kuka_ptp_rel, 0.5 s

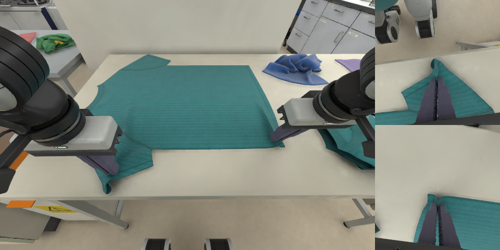R joints 107 69 -96 135 -96 85 -115, 398 -255 846, 32 1 -95, -2 100 0, 6. L joints 108 53 -90 140 -77 91 -92, 298 180 855, 8 0 -100, -2 100 0, 4. Torso joints 214. Base. Head 0 49. Camera 148 0 1180, 66 0 -75, 0 -100 0

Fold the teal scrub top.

R: PTP_REL {A1 3.02, A2 -3.87, A3 2.92, A4 -7.69, A5 8.45, A6 4.96, A7 -4.03}
R: GRIP(1.0)
L: PTP_REL {A1 6.58, A2 -1.95, A3 3.88, A4 -9.17, A5 8.75, A6 5.55, A7 -5.45}
L: GRIP(0.7)
